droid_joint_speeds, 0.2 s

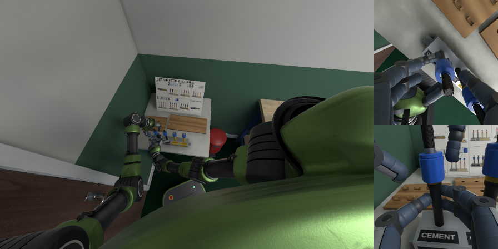R joints -48 14 36 -134 -46 -120, 556 32 91, 92 -38 -9, -38 -92 0, 9, tips 0 -13 145, 12 13 146, -12 14 146. L joints -13 15 83 37 -82 113, 559 42 151, 0 -1 -100, 18 -98 1, 54, tips 0 43 146, 12 -27 147, -12 -27 147. Torso joints 823. Base. Head -22 60. Camera 95 -25 963, 46 -19 -87, -38 -92 0

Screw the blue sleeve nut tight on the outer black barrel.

[0.00, 0.00, 0.00, 0.00, 0.00, 0.00, 1.00, 0.000, 0.000, 0.000, 0.000, 0.000, 0.000, 0.000, 0.000, 0.000, -0.02, 0.02, -0.02, 0.00, 0.02, 0.01, 0.63, 0.000, -0.005, 0.002, 0.000, 0.004, 0.000, 0.000, 0.004, 0.000, 0.000, 0.000, 0.000, 0.00, 0.00, 0.00]
